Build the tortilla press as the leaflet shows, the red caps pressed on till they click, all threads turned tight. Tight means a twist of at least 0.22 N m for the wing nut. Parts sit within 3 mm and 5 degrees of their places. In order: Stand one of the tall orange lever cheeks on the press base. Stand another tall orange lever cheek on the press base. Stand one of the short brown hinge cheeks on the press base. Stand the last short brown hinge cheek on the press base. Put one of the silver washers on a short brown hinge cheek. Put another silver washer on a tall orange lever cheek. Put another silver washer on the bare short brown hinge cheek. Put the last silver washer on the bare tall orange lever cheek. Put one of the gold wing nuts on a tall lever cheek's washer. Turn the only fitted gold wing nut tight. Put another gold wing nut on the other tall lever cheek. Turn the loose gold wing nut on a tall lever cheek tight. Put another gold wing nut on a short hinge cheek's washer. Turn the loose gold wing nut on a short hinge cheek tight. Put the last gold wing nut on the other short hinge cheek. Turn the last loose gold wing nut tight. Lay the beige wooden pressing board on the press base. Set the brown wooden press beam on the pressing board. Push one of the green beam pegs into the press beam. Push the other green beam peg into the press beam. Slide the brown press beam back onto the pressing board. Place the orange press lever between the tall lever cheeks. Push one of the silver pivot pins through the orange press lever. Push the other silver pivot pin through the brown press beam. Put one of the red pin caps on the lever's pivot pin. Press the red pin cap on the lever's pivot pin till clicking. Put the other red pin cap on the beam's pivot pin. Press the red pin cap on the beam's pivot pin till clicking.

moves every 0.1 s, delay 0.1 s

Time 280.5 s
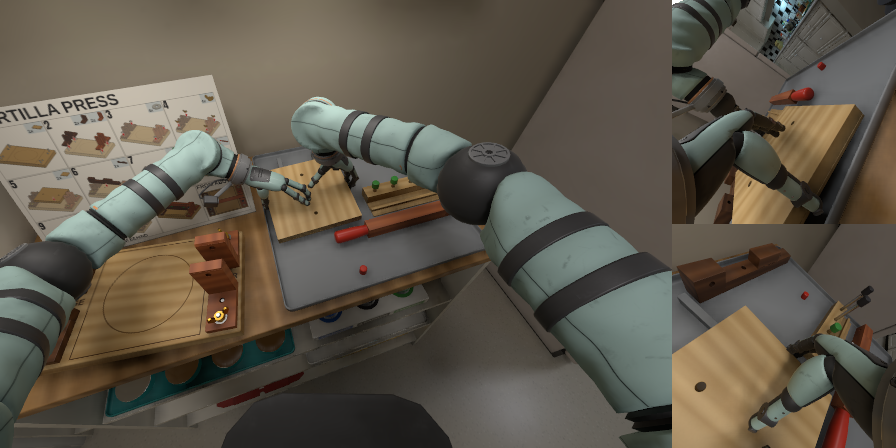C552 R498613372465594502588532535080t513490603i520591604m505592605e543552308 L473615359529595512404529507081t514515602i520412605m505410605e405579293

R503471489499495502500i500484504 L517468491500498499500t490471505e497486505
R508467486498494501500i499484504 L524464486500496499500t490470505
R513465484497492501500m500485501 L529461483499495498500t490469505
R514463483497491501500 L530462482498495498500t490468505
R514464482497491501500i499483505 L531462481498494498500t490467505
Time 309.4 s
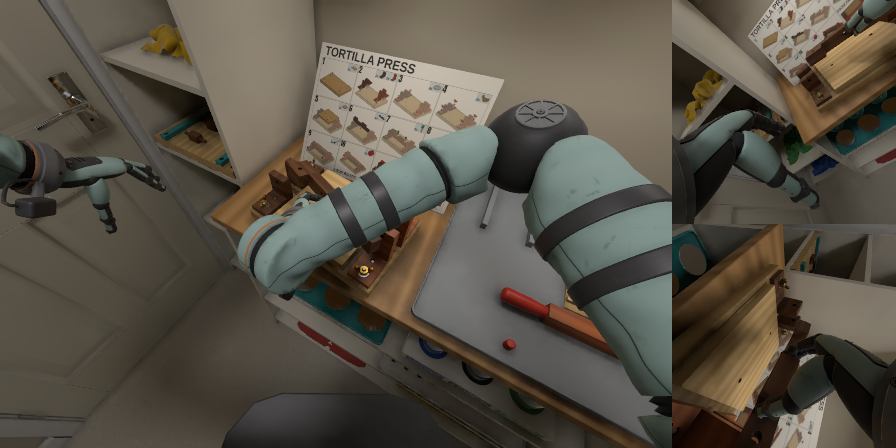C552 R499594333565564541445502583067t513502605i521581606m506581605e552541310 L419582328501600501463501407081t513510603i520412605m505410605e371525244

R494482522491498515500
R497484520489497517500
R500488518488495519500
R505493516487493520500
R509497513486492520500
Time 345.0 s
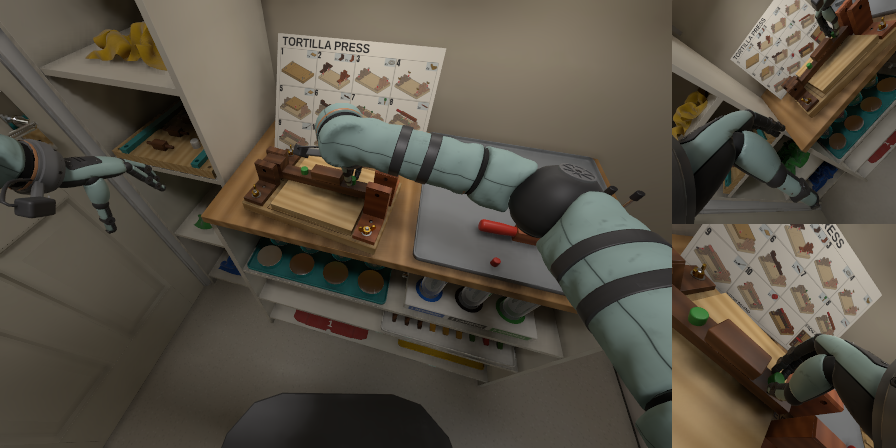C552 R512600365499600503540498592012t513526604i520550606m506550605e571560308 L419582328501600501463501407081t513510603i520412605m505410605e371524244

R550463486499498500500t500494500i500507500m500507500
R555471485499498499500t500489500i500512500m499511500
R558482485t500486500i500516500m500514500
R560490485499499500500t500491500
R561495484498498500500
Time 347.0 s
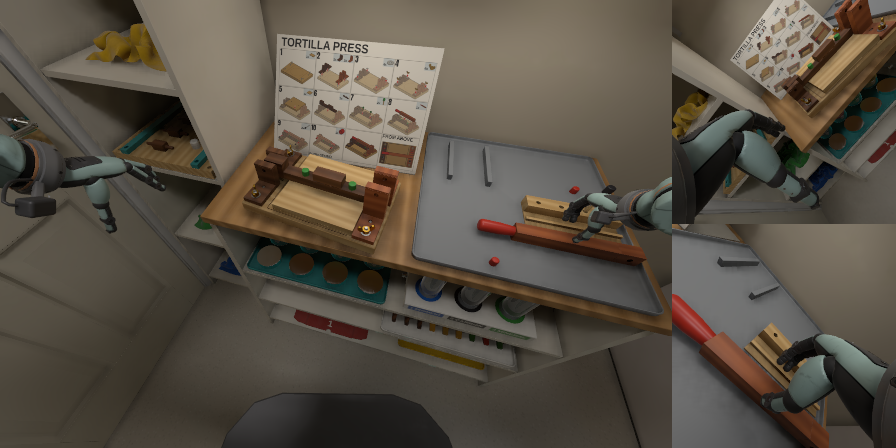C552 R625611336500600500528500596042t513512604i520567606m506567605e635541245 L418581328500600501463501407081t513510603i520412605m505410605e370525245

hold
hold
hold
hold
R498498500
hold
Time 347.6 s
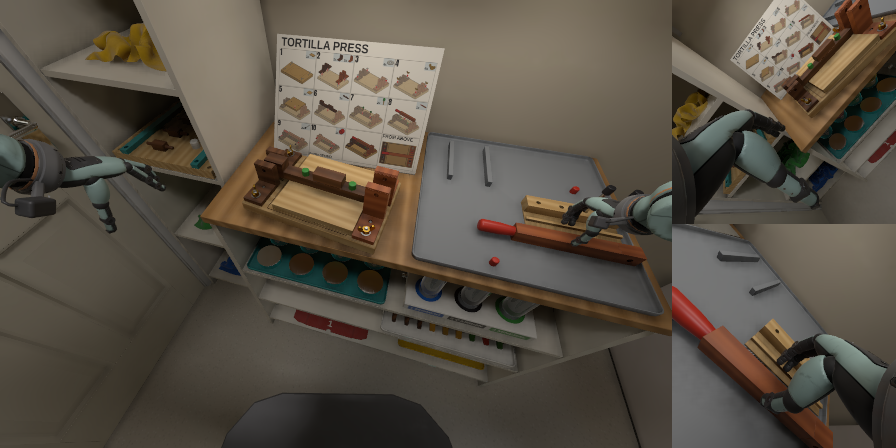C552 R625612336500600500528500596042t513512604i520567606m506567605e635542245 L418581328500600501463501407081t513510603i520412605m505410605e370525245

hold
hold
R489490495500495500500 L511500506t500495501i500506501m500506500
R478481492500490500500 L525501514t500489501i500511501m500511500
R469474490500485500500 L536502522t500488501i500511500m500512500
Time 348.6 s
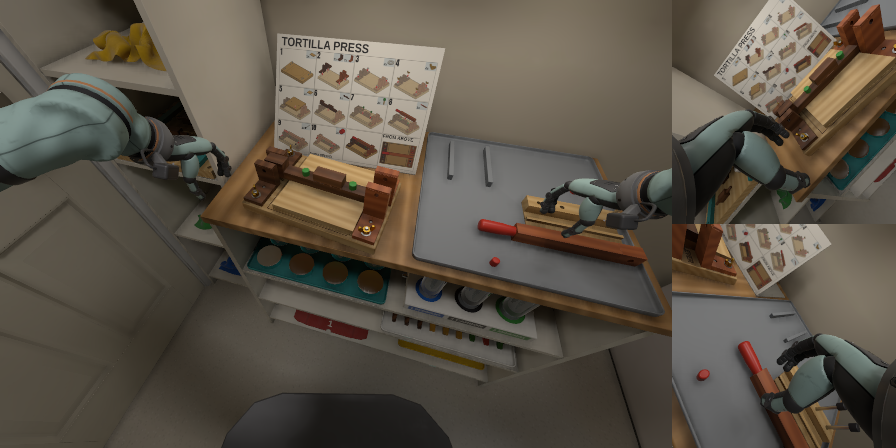C552 R600592328501600500488500599042t513512604i520567606m506567605e633528240 L448585346500600500462500407053t513493605i520427606m505429605e378545276

R468473488500484501500 L550503528501501500500t500496500i500504500m500505500
R477480491500488501500 L549503529t500497500i500505500
R488489495 L549504530t500497500i500501500m500501500
R496496498 L549504529t500492499i500503500m500503499
L548505528t500499500i500501500m500501500
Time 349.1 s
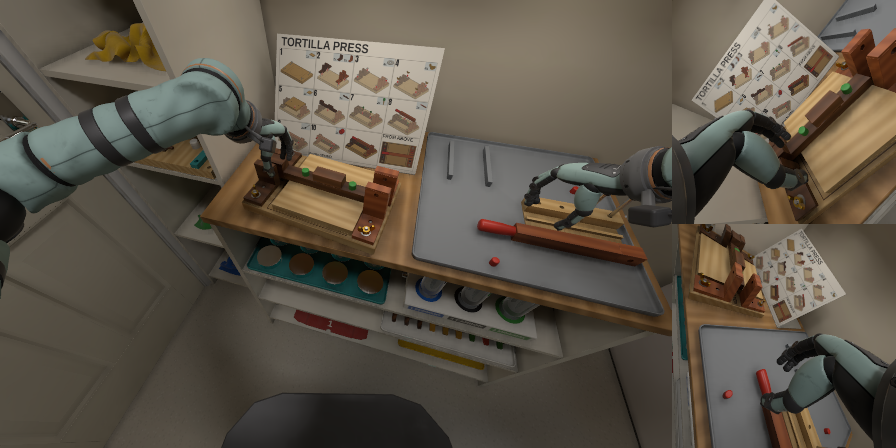C552 R587582324501600501468500595042t513512604i520567606m506567605e632524239 L475587362500600500461500408044t513488605i520432605m505433605e401553300

L544506526501501500500i500502500
L530512518m500499500
L514516509
L503511503
hold
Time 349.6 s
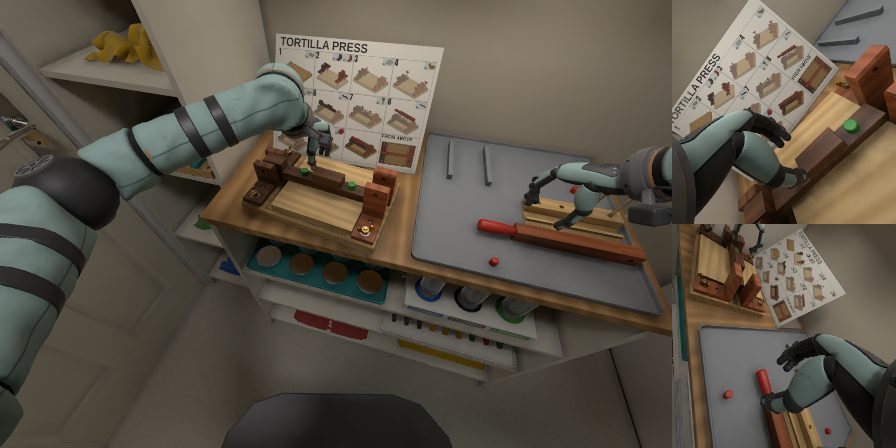C552 R587582324500600500468500595042t513512604i520567606m506567605e631524239 L492594372499600500460500408042t513487605i520433606m505433605e421557309

hold
hold
L499510499
L499521499
L499521499
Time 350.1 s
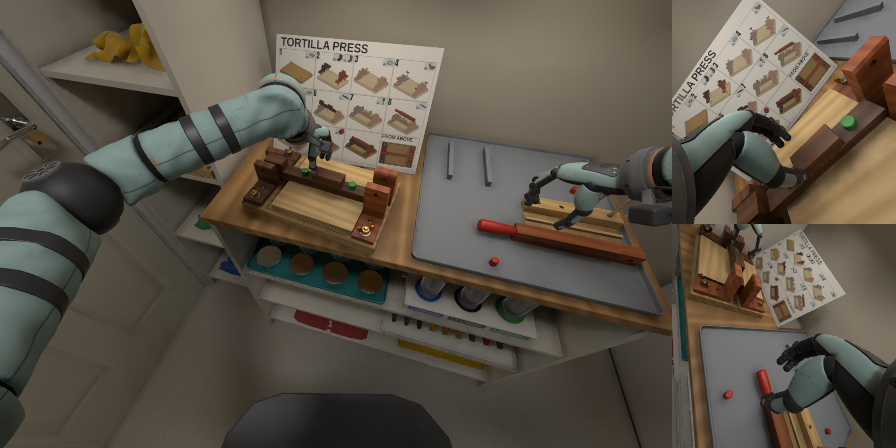C552 R587582324500600500468500595042t513512604i520567606m506567605e631524239 L492598373500600500460500408042t513488605i520433606m505433605e422559309

L499517498
L499509498
hold
hold
Lt500497500i500503500m500502500
Lt500492500i500509500m500508500
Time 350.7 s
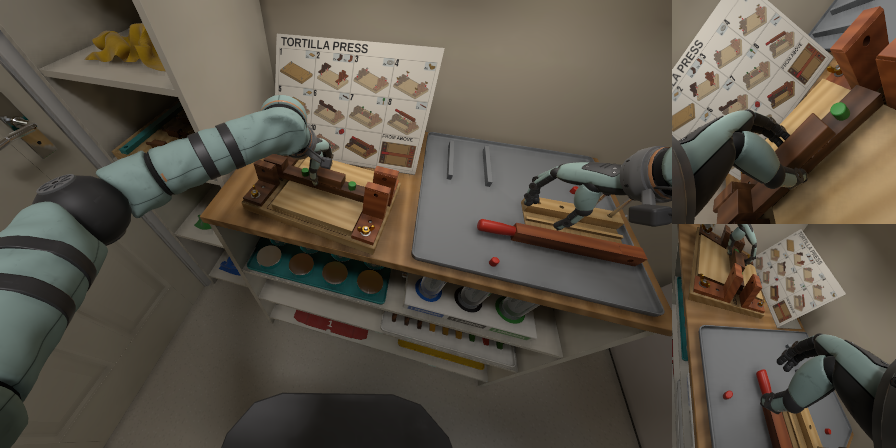C552 R587582324500600500468500595042t513512604i520567606m506567605e631524239 L492604372500600500460500408042t513487605i520434606m505433605e422563308

Lt500489500i500512500m500512500
Lt500496500i500502500m500502500
Lt501487496i499505498m500504498
Lt502475491i498511496m500509496
Lt503470488i498515495m500513495
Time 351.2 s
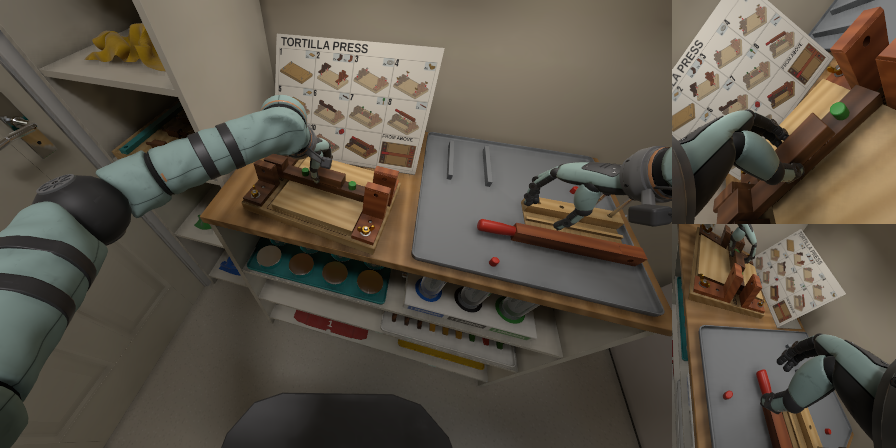C552 R587582324500600500468500595042t513512604i520567606m506567605e631524239 L492604372500600500460500408026t513479604i520441605m505441605e422563308

Lt503472489
Lt503471489i499517495m499514495
hold
Lt503471488
Li498515495
L498498499
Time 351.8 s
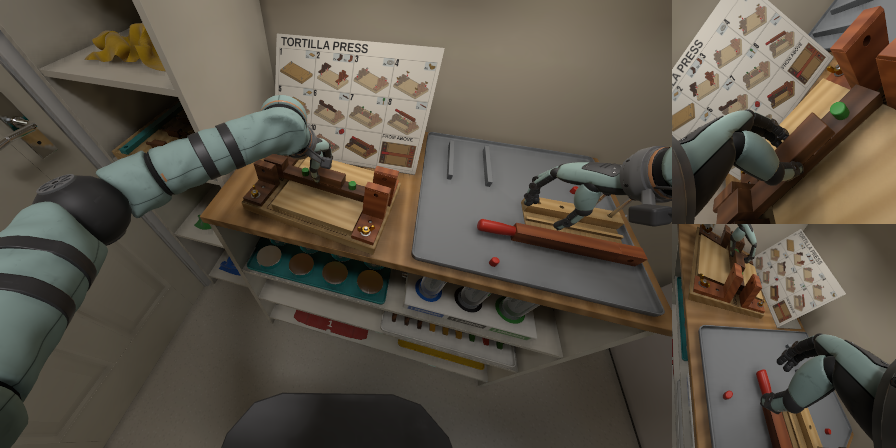C552 R587582324500600500468500595042t513512604i520567606m506567605e631524239 L492604372500600500460500408024t513479604i521442605m505442604e422563308

L496498500
L494498501
L493498502
L492498502
L492498501
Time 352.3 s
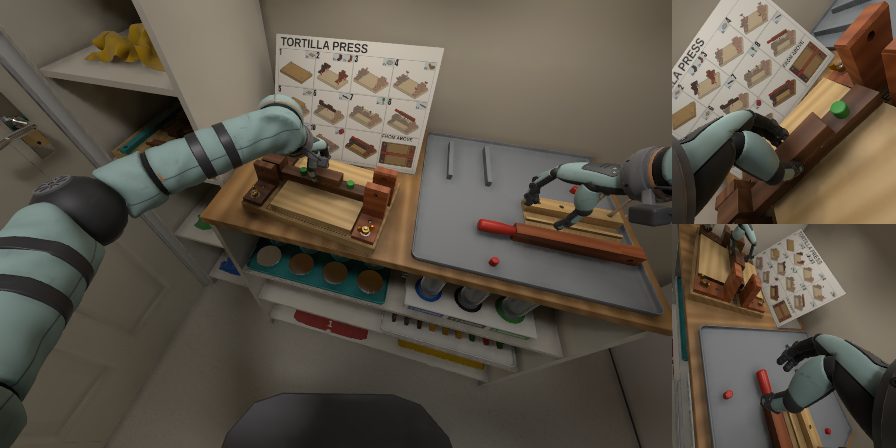C552 R587582324500600500468500595042t513512604i520567606m506567605e631524239 L491604373500600500460500408024t514479604i521442605m505442604e421563307

L493498501
hold
hold
hold
hold
L499498498
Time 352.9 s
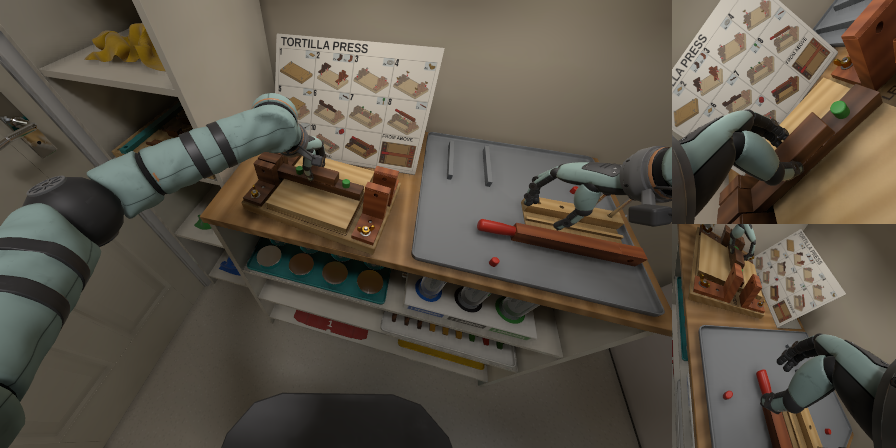C552 R587582324500600500468500595042t513512604i520567606m506567605e631524239 L489604374500600500460500408024t513478604i521442605m505442604e420563307

L500498497500501500500
L500498497
L500498497500501500500
hold
hold
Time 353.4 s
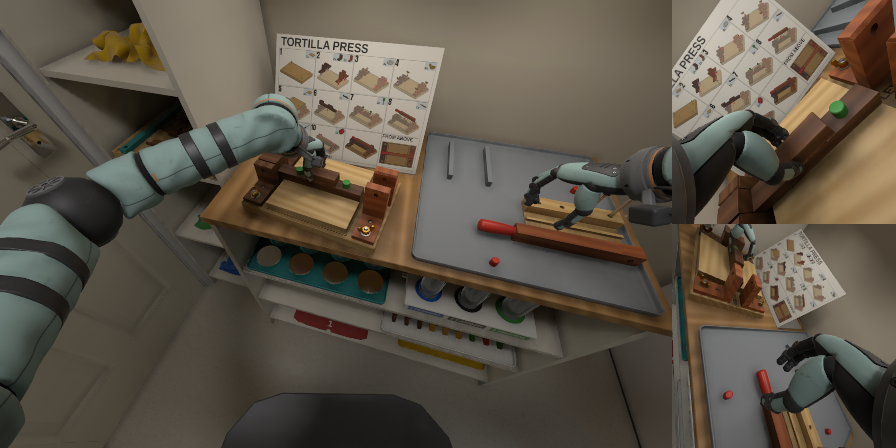C552 R587582324500600500468500595042t513512604i520567606m506567605e631524239 L489604373500600500459500409024t513478604i521442605m505442604e420563307

hold
hold
hold
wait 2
L498497498t501484496i499508498m500507498
Lt501500500i500501500m500501500
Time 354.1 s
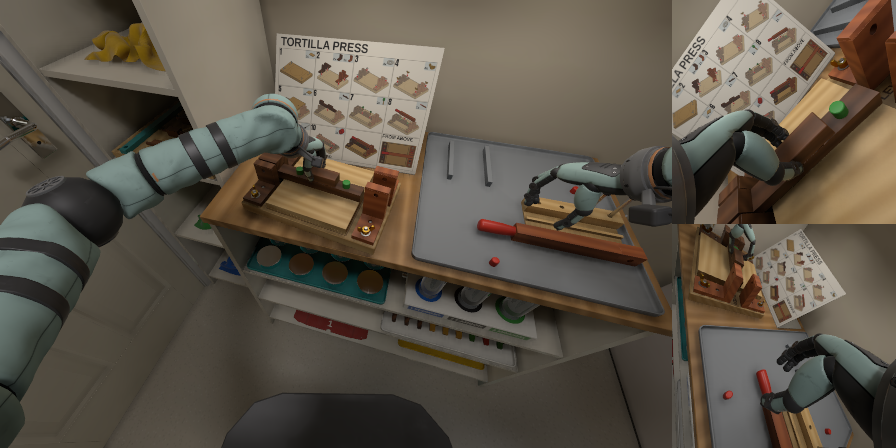C552 R587582324500600500468500595042t513512604i520567606m506567605e631524239 L489604373500600500459500409024t513478604i521442605m505442604e420563307

L499498499t500501500i500499500m500499500
Lt500501500i500498500m500498500
Lt500501500i500498500m500498500
Lt500502500i500497500m500497500
Lt499506499i500495500m500495500
Lt499505500i500497500m500497500
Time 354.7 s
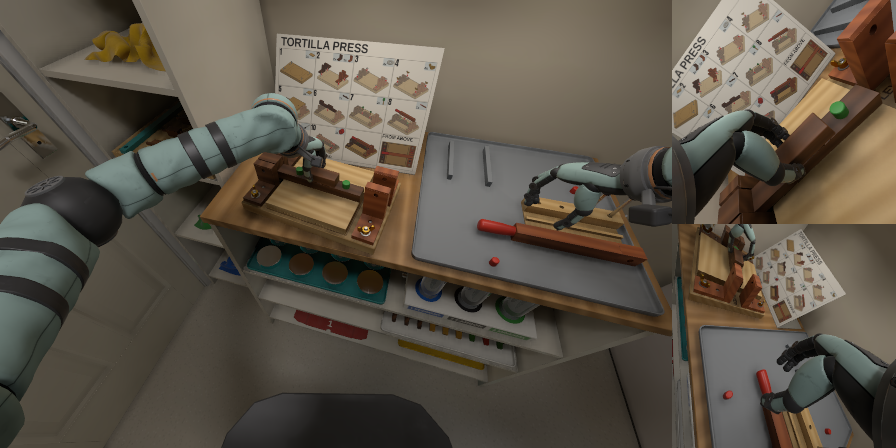C552 R587582324500600500468500595042t513512604i520567606m506567605e631524239 L489604373500600500459500409031t514482605i521439605m505439605e419563307

hold
Lt500501500i499500500
L499492498
L499482498t500499500
L505475496500498499500t500502500i500498500m500498500
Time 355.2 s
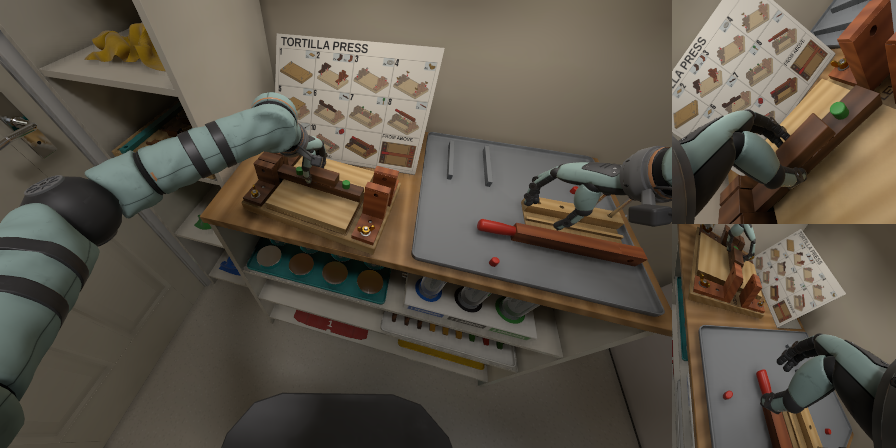C552 R587582324500600500468500595042t513512604i520567606m506567605e631524239 L489603373500600500459500409038t513486604i520436605m505436605e419562307

L515472490500494500500e510481506
L527474483500489500500m500498500
L537480477500485500500i500499500
L541485475500483500500
L541486475500483500500
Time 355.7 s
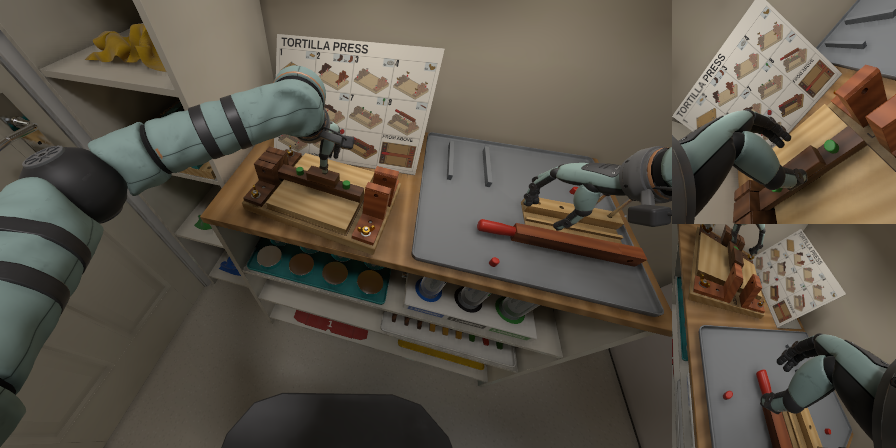C552 R587582324500600500468500595042t513512604i520567606m506567605e632524239 L500591366500600500474500403042t513488604i520434605m505434605e427553310

L535487478500486500500
L525490483500489499500
L515493489500493499500
L505496495500497500500
hold
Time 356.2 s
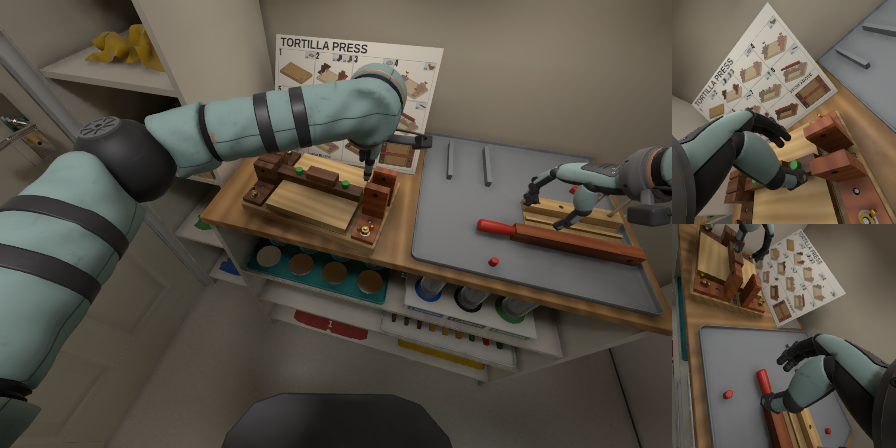C552 R587582324500600500468500595042t513512604i520567606m506567605e631524239 L517585357500600500498500400042t513488604i520434605m505433605e443547312

hold
L499498499
B500497499
B500489494
B500478488
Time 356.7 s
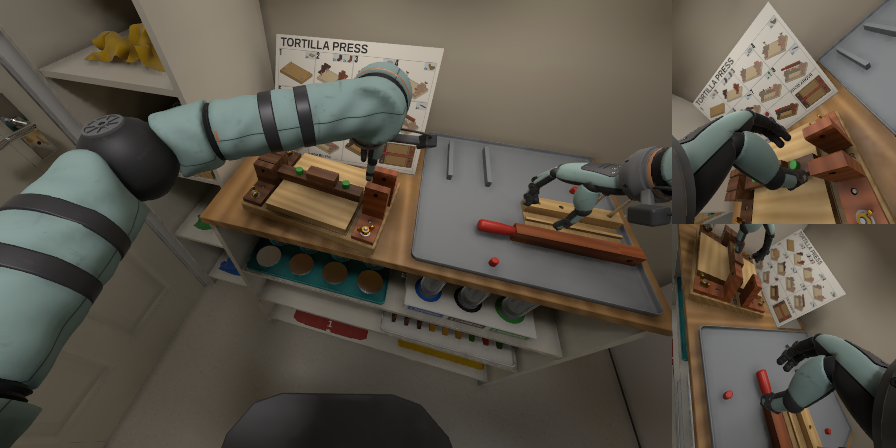C552 R587582324500600500468500595042t513512604i520567606m506567605e632524239 L518585356500600500498500400042t513488604i520434605m505433605e445547312

B499467483
B498457478
B498448474
B498442471
B498439469
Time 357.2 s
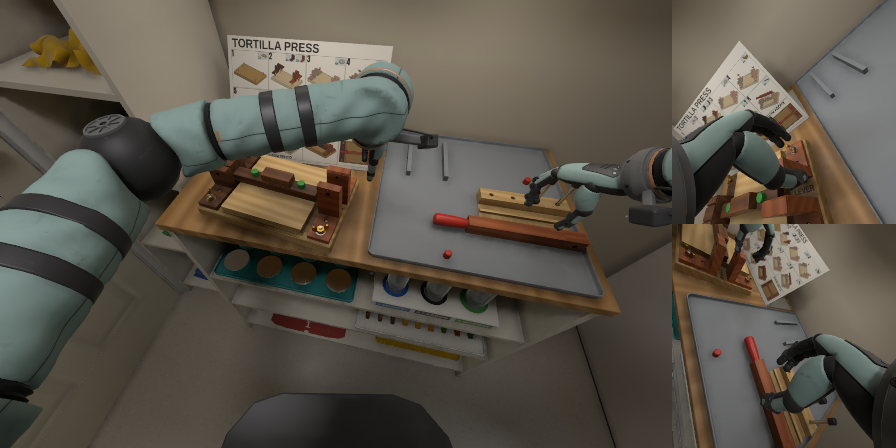C552 R587582324500600500468500595042t513512604i520567606m506567605e632524239 L518585356500600500498500400042t513488604i520434605m505433605e446546312

B498438468
B498439468
B498441469
B498446472
B498454476
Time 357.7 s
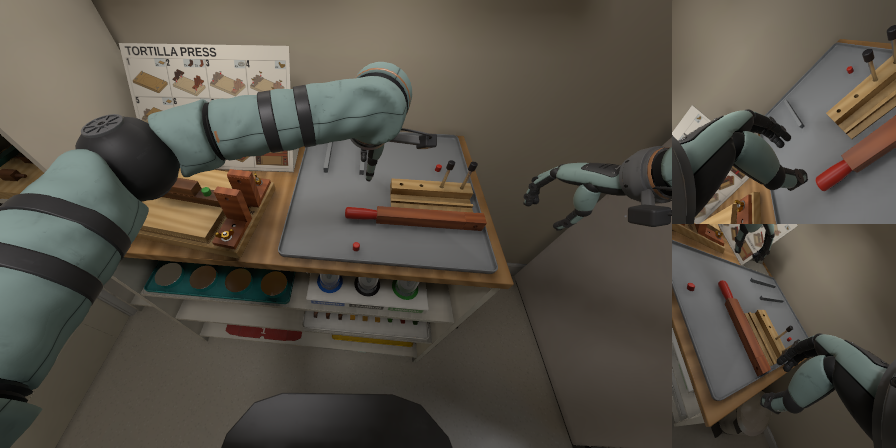C552 R587582324500600500468500595042t513512604i520567606m506567605e631524239 L517585356500600500498500400042t513488604i520434605m505433605e444546312

B499463481
B499473486
B499485492
hold
hold
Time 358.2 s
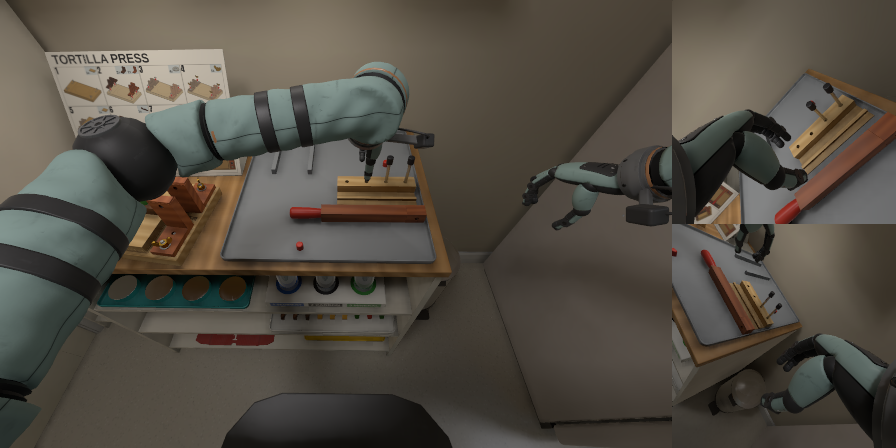C552 R586582324500600500468499595042t513512604i520567606m506567605e629525239 L516585356499600500498500400042t513488604i520434605m505433605e441547312

hold
hold
hold
hold
hold
